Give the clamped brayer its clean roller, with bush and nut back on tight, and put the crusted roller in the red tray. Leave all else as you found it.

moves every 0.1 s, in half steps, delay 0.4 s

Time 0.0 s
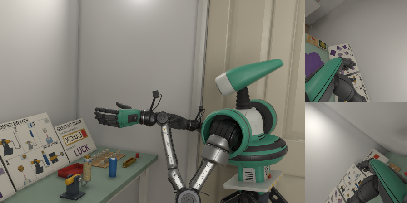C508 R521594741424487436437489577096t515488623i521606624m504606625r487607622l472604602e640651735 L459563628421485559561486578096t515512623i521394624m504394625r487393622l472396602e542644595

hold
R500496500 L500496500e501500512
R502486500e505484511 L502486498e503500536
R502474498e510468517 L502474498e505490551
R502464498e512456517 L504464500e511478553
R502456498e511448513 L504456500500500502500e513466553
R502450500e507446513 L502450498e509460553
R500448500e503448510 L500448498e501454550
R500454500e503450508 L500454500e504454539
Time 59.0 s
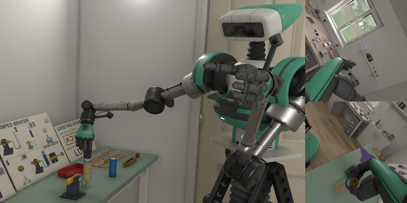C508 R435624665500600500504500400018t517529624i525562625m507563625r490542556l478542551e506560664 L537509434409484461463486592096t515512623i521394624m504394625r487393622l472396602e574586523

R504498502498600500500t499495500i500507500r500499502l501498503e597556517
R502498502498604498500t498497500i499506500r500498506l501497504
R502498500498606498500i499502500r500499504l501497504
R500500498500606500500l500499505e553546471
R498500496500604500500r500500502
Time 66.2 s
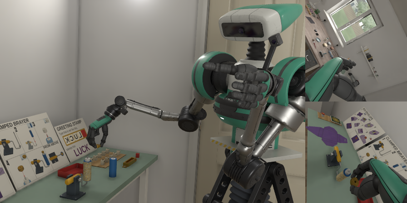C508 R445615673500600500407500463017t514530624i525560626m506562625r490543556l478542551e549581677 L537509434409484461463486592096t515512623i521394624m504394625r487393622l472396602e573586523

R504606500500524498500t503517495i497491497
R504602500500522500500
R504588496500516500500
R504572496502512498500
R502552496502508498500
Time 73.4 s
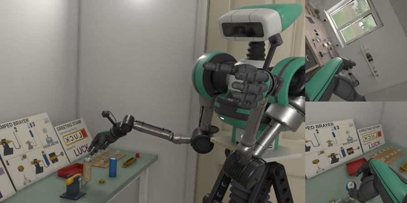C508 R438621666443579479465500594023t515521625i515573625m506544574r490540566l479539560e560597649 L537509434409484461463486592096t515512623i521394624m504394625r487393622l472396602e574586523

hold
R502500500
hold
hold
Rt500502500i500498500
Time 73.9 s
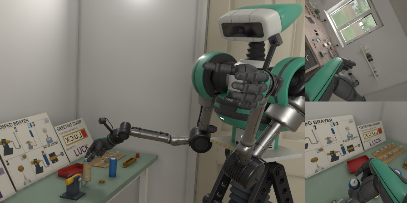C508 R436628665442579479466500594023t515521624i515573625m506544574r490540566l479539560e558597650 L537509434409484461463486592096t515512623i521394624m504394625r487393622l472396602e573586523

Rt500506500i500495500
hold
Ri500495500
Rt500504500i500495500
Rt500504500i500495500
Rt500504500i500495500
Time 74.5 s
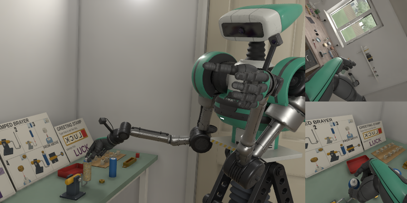C508 R436628665442579479466500594018t515524624i515571625m506543574r490540566l479539560e558597650 L537509434409484461463486592096t515512623i521394624m504394625r487393622l472396602e573586523

Rt500504500i500495500
Rt500499500i501494500
Rt500503499i500496499
Rt500508498i501493498m500500498r500500498l500500498
Rt501513496i501490496m500500497r500500497l501500497
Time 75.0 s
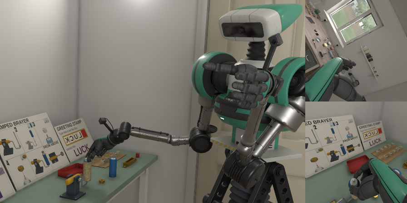C508 R436628665442579479466500594010t515529624i515564626m506543574r490540566l479539560e558597650 L537509434409484461463486592096t515512623i521394624m504394625r487393622l472396602e573586523

R500498500
R500482500t502513497i502489497m500500497r500500497l501501497
R500460500t502512497m500500497r500500497
R500444502m500500497l500500498
R501442508t501511497i501488496m500500497r500500497l500500498
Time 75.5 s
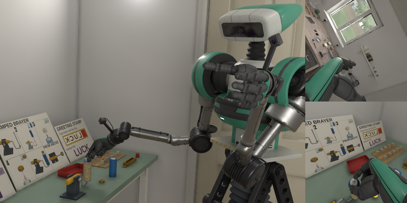C508 R436628665442579479466500594008t515531624i515562625m506544572r490540564l479539558e558597650 L537509434409484461463486592096t515512623i521394624m504394625r487393622l472396602e573586523

R501460536500506500500
R498484570500514500500m500500497r500501497l500501498e488492521
R497520576500516500500
R496556562500512500500t502511497m500500497r500501498l500501498
R497584534500508500500
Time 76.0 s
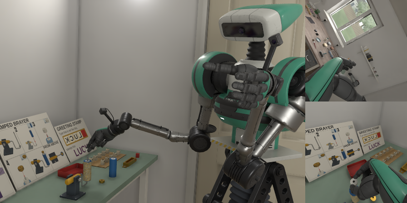C508 R436616667442579480467500594007t515531624i515562626m506544568r490540560l479540554e557596651 L537509434409484461463486592096t515512623i521394624m504394625r487393622l472396602e573586523

R499596510m500501497r500501498l500501498
R500602498e497504486
R500602496500500500500
R500588498r499501500
R500570498
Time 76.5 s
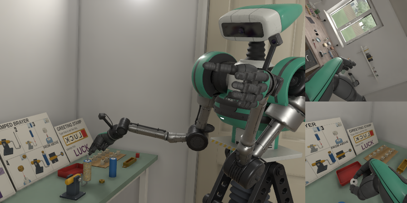C508 R435628682440579486477500597007t515531624i515562626m506544564r490541557l478541552e555596653 L537509435409484461463486592096t515512623i521394624m504394625r487393622l472396602e574586523

R500550498
R500534496
R502526498
R502524498
R500516498
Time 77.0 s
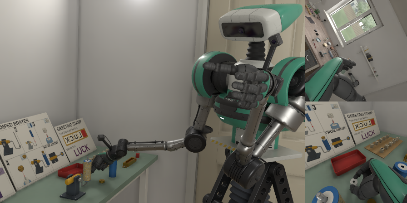C508 R435651683440579486477500597008t515531624i515562626m506545563r490542556l478542551e552597649 L537509434409484461463486592096t515512623i521394624m504394625r487393622l472396602e573586523

hold
hold
hold
hold
Rt501509498i501490497
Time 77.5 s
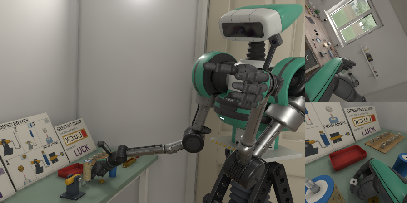C508 R435657682440579486477500597008t515531624i515562626m506545563r490543556l478542551e550597647 L537509434409484461463486592096t515512623i521394624m504394625r487393622l472396602e573586523

Rt501504499i501496499
Rt500499500i500501500
hold
Rt500498500i500502500
Rt500498500i500502500
Rt500496500i499505500m500500501
Rt500490500i499510500m500500502r500498503l500499501
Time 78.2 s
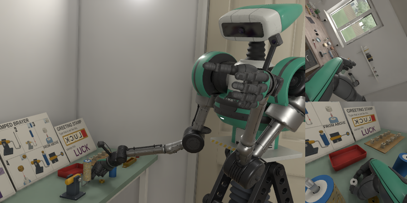C508 R435657682440579486477500597010t515530624i515563626m506545563r490543556l478542551e550597647 L537509434409484461463486592096t515512623i521394624m504394625r487393622l472396602e574586523

Rt500489500i500511500m500499507r500498506l501498505
Rm500500506r500499504l500498504
Rm500500506r500500503l501498506
Rm500500505r500500502
Rm500499505l501500504
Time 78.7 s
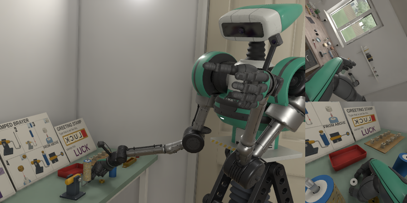C508 R435657682440579486477500597021t515523624i515571626m506545564r490541558l478541551e550597647 L537509434409484461463486592096t515512623i521394624m504394625r487393622l472396602e574586523

Rr500500502l500500502
Rr500500502
Rr500500502l500500501
Rr500500502
hold
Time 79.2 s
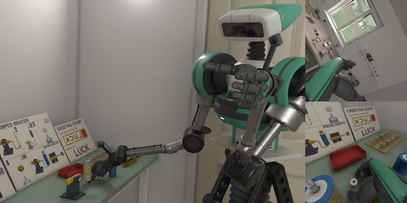C508 R435657682440579486477500597029t515516624i515577626m506544574r490541563l479539559e550597647 L537509434409484461463486592096t515512623i521394624m504394625r487393622l472396602e574586523

hold
R506478503t500497500i500503499
R514454505e528500519
R516442505i500503500
R514438503
R508424501
R502410500
R500400498500500502500e510494523
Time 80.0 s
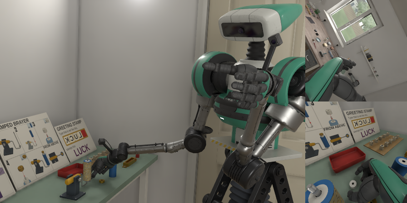C508 R436653683440579486477500597032t515515624i515579625m506544574r490541566l478539560e553597648 L537509434409484461463486592096t515512623i521394624m504394625r487393622l472396602e573586523

R501404492500498504500
R505424464497490512500
R512452437494486520500e543496514
R514490431492486521500e547492518
R509520443494486518500e537492517
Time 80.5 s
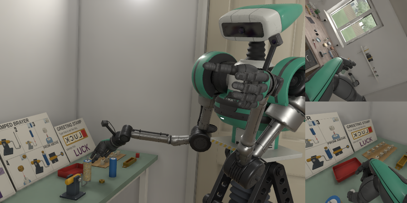C508 R438631682440579486477500597034t515514624i515580626m506544574r490541566l478539560e558596653 L537509434409484461463486592096t515512623i521394624m504394625r487393622l472396602e574586523

R499536464497492510500e516496505
R489540485498496504500
R485540493
R484540495
R484538495
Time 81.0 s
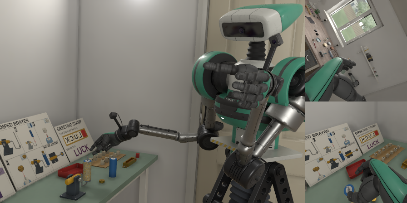C508 R440622668431568476467500594034t515514624i515580626m506544574r490541566l478539560e567595656 L537509434409484461463486592096t515512623i521394624m504394625r487393622l472396602e574586523

R486534495
R494520495
hold
R500500500
hold
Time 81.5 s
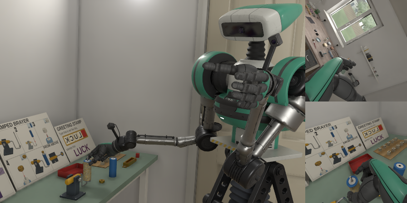C508 R437633665430567474465500594034t515514624i515580626m506544574r490541566l478539560e564596653 L537509434409484461463486592096t515512623i521394624m504394625r487393622l472396602e574586523

Rt500504500i500497500
Rt500506500i500495500
Ri500495500
Rt500504500i500495500
Rt500504500i500494500
Ri500494500
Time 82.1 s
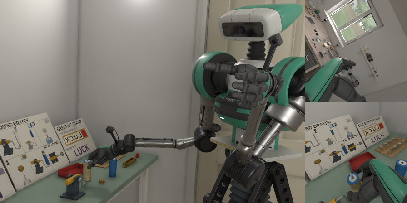C508 R436635665430567474465500594031t515515624i515579626m506544574r490541566l478539560e563596652 L537509434409484461463486592096t515512623i521394624m504394625r487393622l472396602e574586523

Rt500504500i500494500
Rt500504500i500499500
Rt500504500
Ri500494499
Rt500508498i501486497m500500497r500500498l501500498
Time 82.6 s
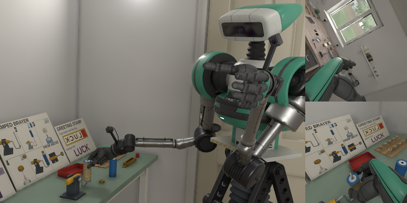C508 R436635665430567474465500594021t515522624i515572626m506544574r490541566l478539560e563596652 L537509434409484461463486592096t515512623i521394624m504394625r487393622l472396602e574586523

Rt501514496i502480495r500500497
R500496500t502516496i503481495m500500497l501500497
R500474500t502517496i503481495m500500497r500500497
R502448500m500500497r500500497l501500497e504494518
R502434500m500500497e504494524
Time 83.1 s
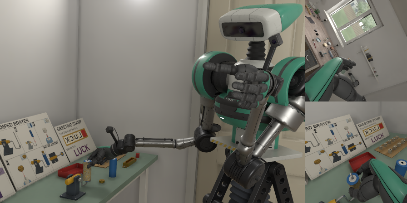C508 R436635665430567474465500594018t515524624i515570626m506544573r490541565l479539559e563596652 L537509434409484461463486592096t515512623i521394624m504394625r487393622l472396602e574586523

R502432500m500500497r500500497l500500498e500494522
R500430502m500500497l500500498e498494518
R500430502e494492518
R500432500m500500497r500501498l500501498e492492517
R500432504e490494517
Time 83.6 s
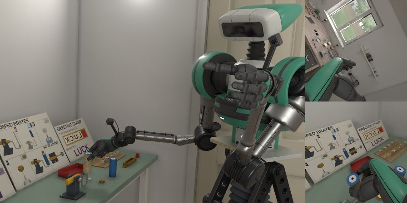C508 R436625665430567474465500594017t515525624i516569626m506544568r490540560l479539555e563595655 L537509434409484461463486592096t515512623i521394624m504394625r487393622l472396602e574586523

R495440514e484492519
R485454527m500501498r500501499l500501499e478490524
R471488550e474486526
R460524569e470484525
R455544578r500501499l500501499e468484523
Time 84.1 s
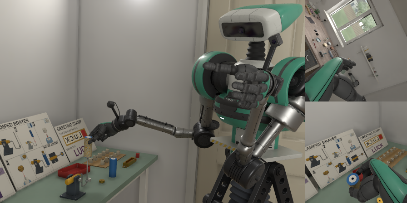C508 R436606665431567474465500594017t515524624i516569626m507544564r490541557l478540552e562594659 L537509434409484461463486592096t515512623i521394624m504394625r487393622l472396602e574586523

R457554578e466484521
R457556576500498500500
R457556572
R462562569502500502500
R466566561
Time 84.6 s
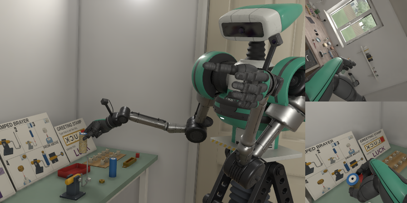C508 R426609681431567474465500594018t515524624i516569626m507545562r490542556l478542551e554590666 L537509434409484461463486592096t515512623i521394624m504394625r487393622l472396602e574586523

R474560546
R481548532500500500500
R492528517
hold
hold
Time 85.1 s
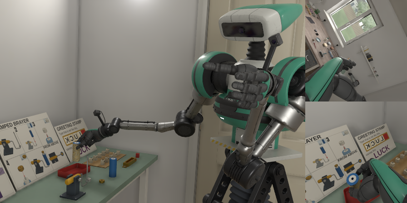C508 R416625700431567473464500593018t515524624i516569626m507545562r490543556l478542551e542585670 L537509434409484461463486592096t515512623i521394624m504394625r487393622l472396602e574586523

hold
R500520498
R498540498
R498544498
R500536500
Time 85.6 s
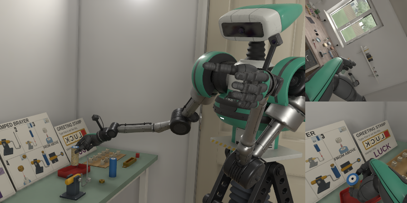C508 R414630703431567473464500593018t515524624i516568626m507545562r490543556l478542551e537583670 L537509434409484461463486592096t515512623i521394624m504394625r487393622l472396602e574586523

R502530500
R502522500
R500510498t504517496
hold
hold
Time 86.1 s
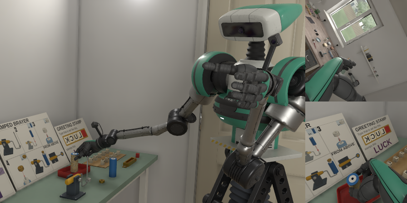C508 R414640703431567473464500593018t515524624i516569626m507545562r490543556l478542551e533583667 L537509434409485461463486592096t515512623i521394624m504394625r487393622l472396602e574586523

hold
R500502500t501513497i501486496
Rt500504499i500495499
Rt500499500i500501500
Rt500499500i501501500
Rt500498500i501502500
R500500500t500498500i500502500
Rt500494500i500506500m500500502r500499501l500499501
Rt499491500i499510500m500499506r500497503
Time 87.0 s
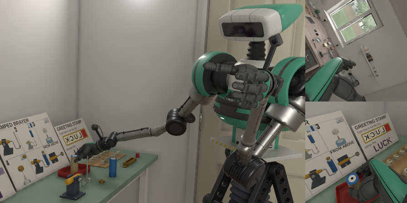C508 R414642703431567473464500593019t516523624i515569626m507545562r490543556l478542551e531583666 L537509434409484461463486592096t515512623i521394624m504394625r487393622l472396602e574586523

Rt499493500i499508500m500498507r500498506l501498505
Rm500499507l501499503
Rm500500506l501499506
Rr500500502
Rr500500502l500499504
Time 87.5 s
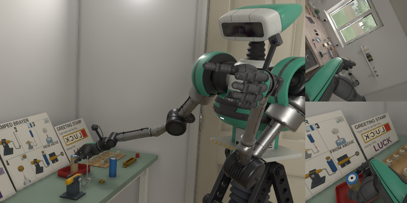C508 R414642703431567473464500593031t516516624i516578626m507544566r490540558l478541552e531583666 L537509434409484461463486592096t515512623i521394624m504394625r487393622l472396602e574586523

Rm500500501r500500502l500500502
Rr500500502
Rr500500502
hold
R502496500t499499500i500501500
R508480505
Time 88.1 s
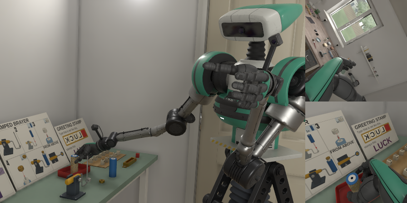C508 R414642703431567473464500593034t516513624i515580626m507543574r490540565l478539559e531583666 L537509434409484461463486592096t515512623i521394624m504394625r487393622l472396602e574586523

R513462507
R517450508e539500530
R521448508500500500500e541498530
R528450507e544500524
R538456503500502500500e550504519
R558464499500506498500e567510512
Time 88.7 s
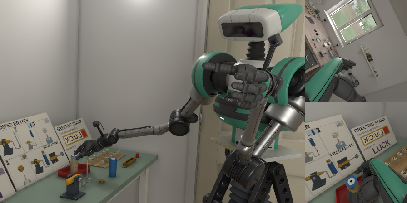C508 R416636704431567473464500593035t515513624i515581626m507543574r490540566l479539559e535583668 L537509434409484461463486592096t515512623i521394624m504394625r487393622l472396602e574586523

R578468499500508498500
R591476498500508498500
R597486499500508496500
R597498497500510496500
R595506497500510498500
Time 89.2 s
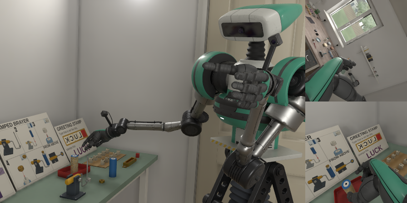C508 R427625704431568476467500594035t515512624i515581626m507543574r490540566l479539559e549585673 L537509434409484461463486592096t515512623i521394624m504394625r487393622l472396602e574586523

R591518496500508498500e581502471
R587526498500508496500e576490483
R570526498500506498500e563482496
R551522497500504498500e546480502
R528512499e524488504
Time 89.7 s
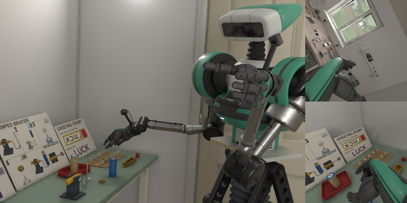C508 R453623703431570482475500597035t515512624i515581626m507543574r490540566l479539559e574588668 L537509434409484461463486592096t515512623i521394624m504394625r487393622l472396602e574586523

Re508496503
R500502500500500500500
hold
hold
R490520495e489500507
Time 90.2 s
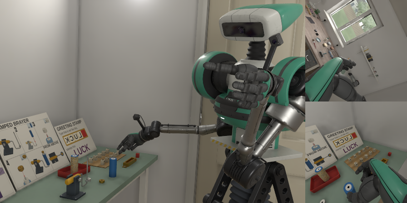C508 R467628703431571485479500598035t515512624i515581626m507543574r490540566l479539559e588585667 L537509434409484461463486592096t515512623i521394624m504394625r487393622l472396602e574586523

R483538492e479502510
R478546494e474510500
R479546492e473518487
R479544490e471520483
R483540492
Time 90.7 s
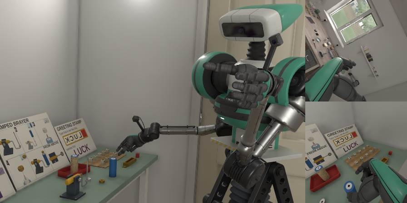C508 R466631703431571485479500598035t515512624i515581626m507543574r490540566l479539559e587585667 L537509434409484461463486592096t515512623i521394624m504394625r487393622l472396602e573586523

R490524495
hold
hold
hold
hold
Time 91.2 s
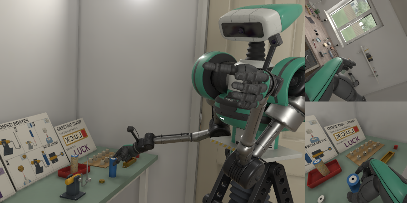C508 R460643701431571486479500598035t515512624i515581626m507543574r490540566l479539559e580589665 L537509434409484461463486592096t515512623i521394624m504394625r487393622l472396602e573586523

hold
hold
R502500502
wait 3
Rt500505500i500495500
hold
Rt500505500
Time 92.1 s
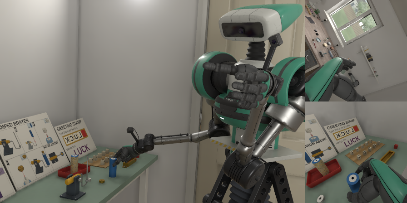C508 R461643701431571486479500598035t515512624i515581626m507543574r490540566l479539559e579589664 L537509434409484461463486592096t515512623i521394624m504394625r487393622l472396602e573586523

Rt500504500i500494500
Rt500504500i500494500
Rt500504500i500493500
Rt500504500i500493500
Rt500504500i500493500
Rt500504500i500493500
